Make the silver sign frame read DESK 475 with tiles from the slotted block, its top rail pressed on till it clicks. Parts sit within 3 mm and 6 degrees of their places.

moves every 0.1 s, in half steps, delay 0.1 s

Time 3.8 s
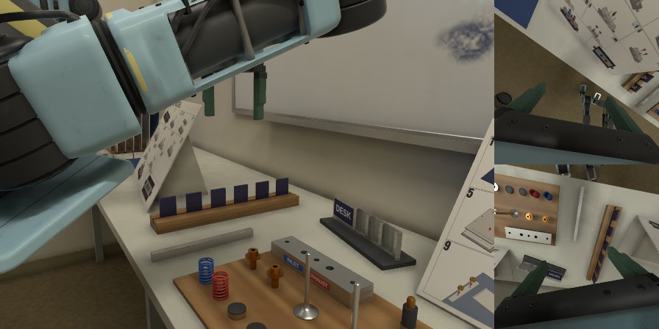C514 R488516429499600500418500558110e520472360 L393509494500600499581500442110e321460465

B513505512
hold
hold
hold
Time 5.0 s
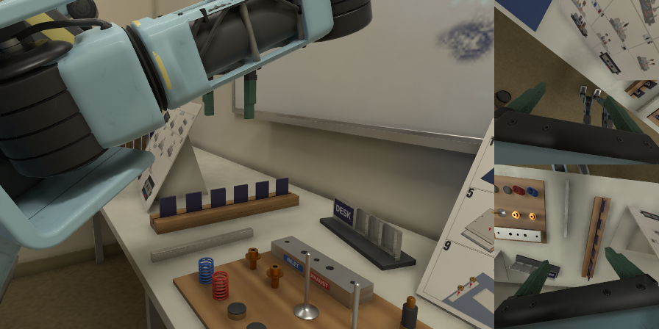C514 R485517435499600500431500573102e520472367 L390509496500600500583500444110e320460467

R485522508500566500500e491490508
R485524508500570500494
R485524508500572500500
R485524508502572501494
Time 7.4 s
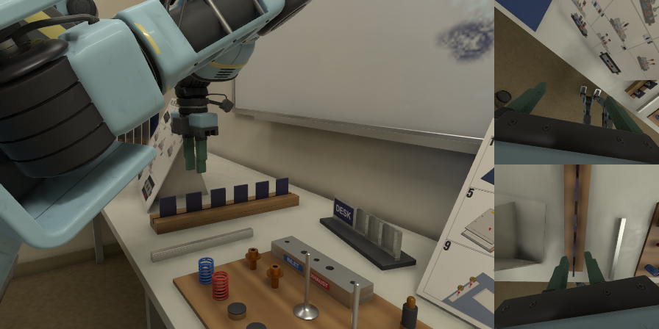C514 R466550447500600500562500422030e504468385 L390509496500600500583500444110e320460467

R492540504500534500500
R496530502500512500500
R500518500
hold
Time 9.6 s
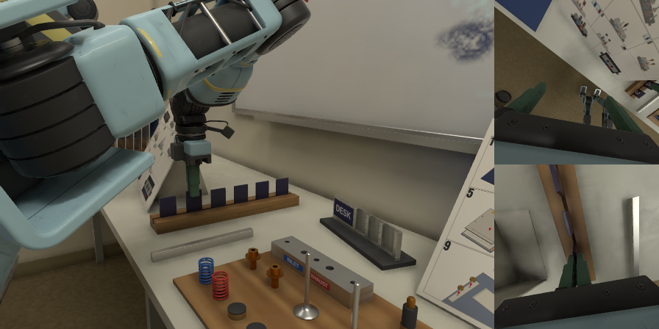C514 R464560446499600501549501413004e504472388 L390509496500600500583500444110e320460467

R511418496497494500500
R535412490497484500500
R562420482497472500500e545496449
R589446475496462502500
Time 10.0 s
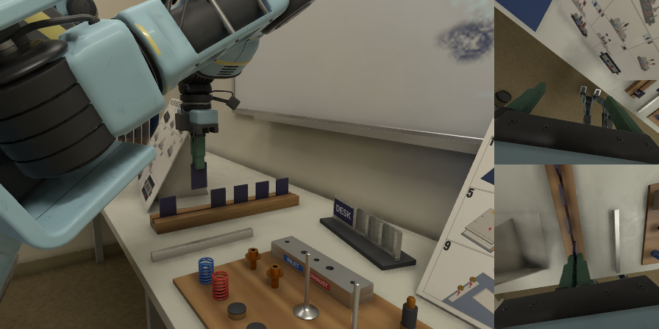C514 R472541444499600500560500420004e509467379 L390509496500600500583500444110e320460467

R605476471494456501500
R612490469494452501500
R613498467494450501500
R613500467494450501500
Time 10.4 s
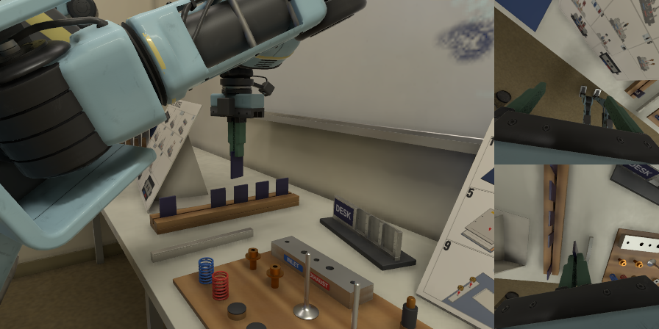C514 R496538437498600496584499446004e520473367 L390509496500600500583500444110e320460467

R615500468494452501500e530518455
R612500469494452501500e525518461
R611500470494450501500e520516467
R612500469494450501500
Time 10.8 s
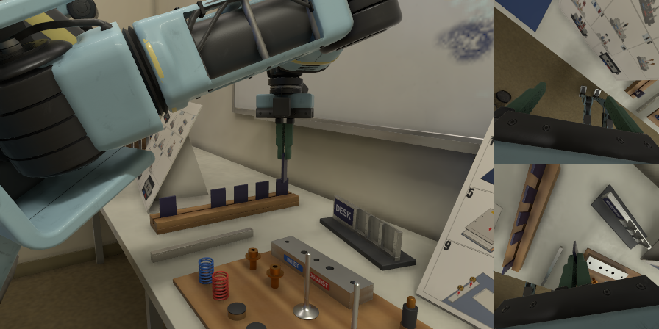C514 R521538430500600492598499480004e526477358 L390509496500600500583500444110e320460467

R612500469494452501500
R612500469496452502500
R608502470497452500500
R585520477497462500500
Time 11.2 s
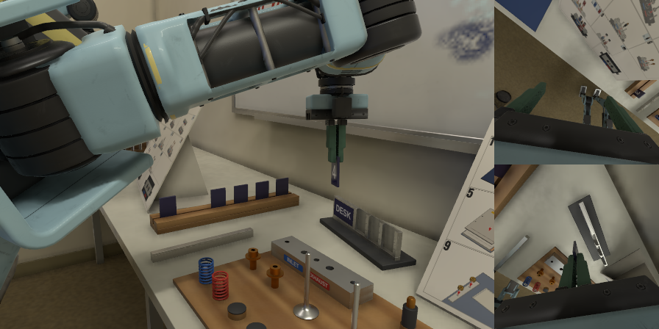C514 R545538423502599489599500517004e529481353 L390509496500600500583500444110e320460467

R558538483497474500500
R530540492498486499500
R510532498
R500518500
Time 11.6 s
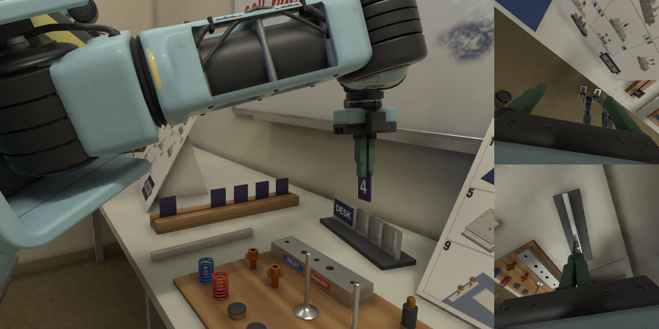C514 R554546421503599488596500529004e530486353 L390509496500600500583500444110e320460467

hold
hold
R500500503
R502502504500498500500
R503506505499498502500
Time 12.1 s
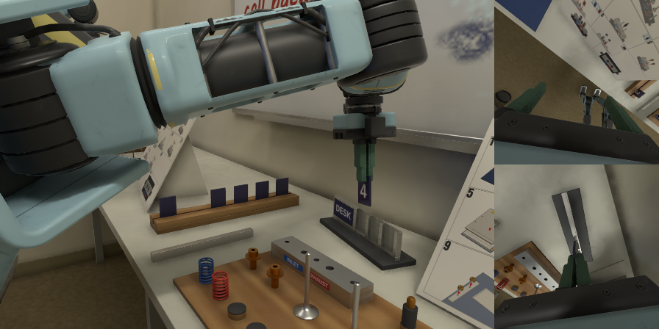C514 R554547421504599488596500529004e530486353 L390509496500600500583500444110e320460467

R502508504
R500510503
R500512500
R500512500
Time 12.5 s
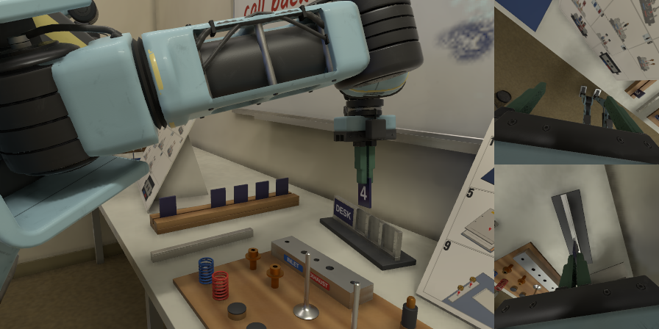C514 R554549422503599488596501529004e530487354 L390509496500600500583500444110e320460467

R500510500e499498502
R502504501
R502500504
R501500506
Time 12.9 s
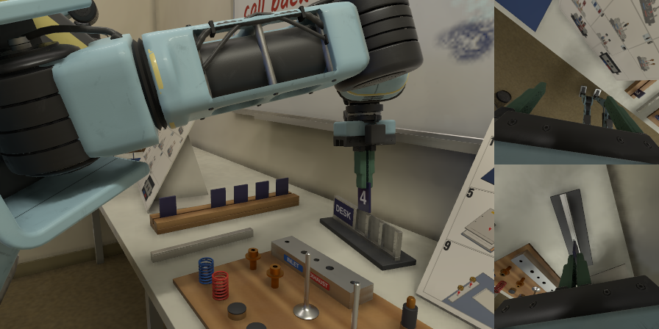C514 R554550422503599488596501529004e530487355 L390509496500600500583500444110e320460467

R498504506502500501500
R499506502506500502500
R500508497510500503500
R501512496510500503500
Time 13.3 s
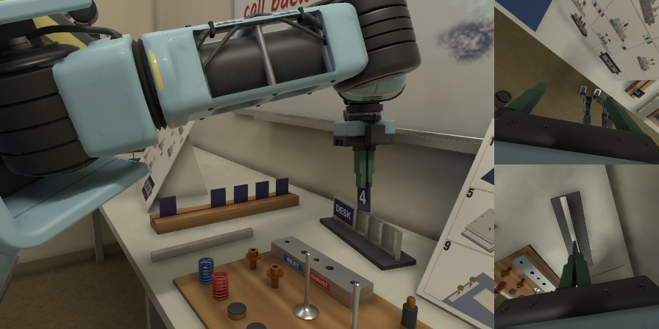C514 R554550422502600491596501529004e531488353 L390509496500600500583500444110e320460467

R502500501500500500500
R499502504
hold
hold
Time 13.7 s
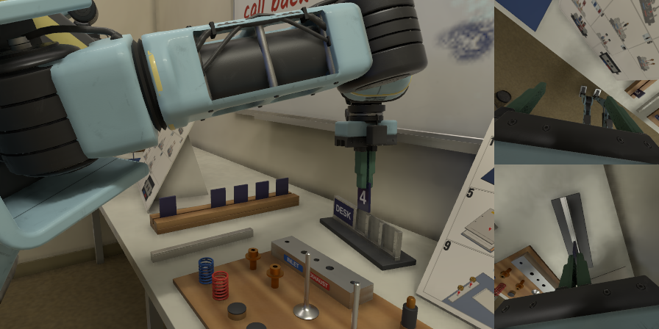C514 R554550422502600491596501529004e531488354 L390509496500600500583500444110e320460467

hold
hold
R499496502
R499490502497498500500
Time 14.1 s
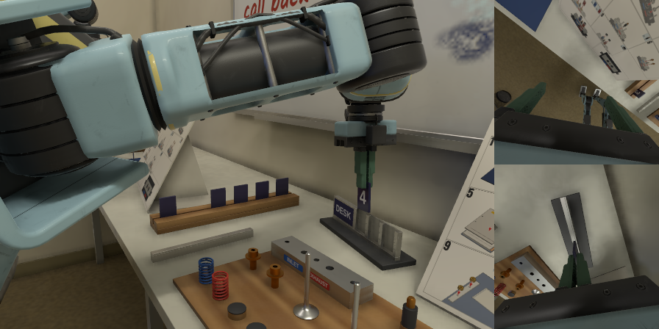C514 R554550422502600491596500529004e531488353 L390509496500600500583500444110e320460467

R498490499496500499500
R498494496494500498500
hold
R501500498
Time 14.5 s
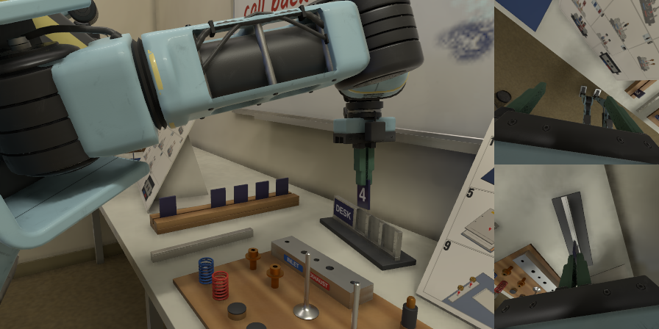C514 R554549422503599488595501530004e530487355 L390509496500600500583500444110e320460467

hold
hold
hold
R500500497
R501502496497502500500
